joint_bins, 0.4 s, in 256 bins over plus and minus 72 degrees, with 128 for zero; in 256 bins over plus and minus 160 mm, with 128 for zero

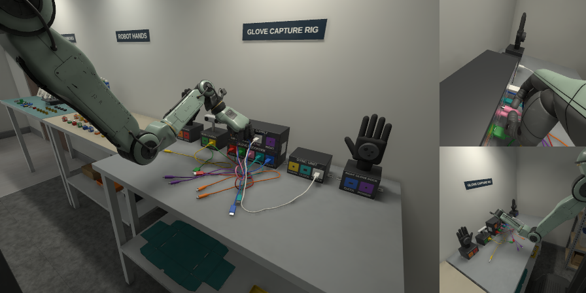R joints -1 26 91 -39 -96 90, 714 -117 108, 38 -2 -92, -5 -100 0, 0, tips 22 43 129, 25 66 132, 8 54 75, -13 52 67. Torso joints 605. Base. Camera -70 -559 467, 74 53 -40, 59 -81 1

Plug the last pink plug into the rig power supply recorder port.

128 128 128 128 128 128 1 128 132 126 129 126 126 128 128 128 128 128 128 128 128 128 128
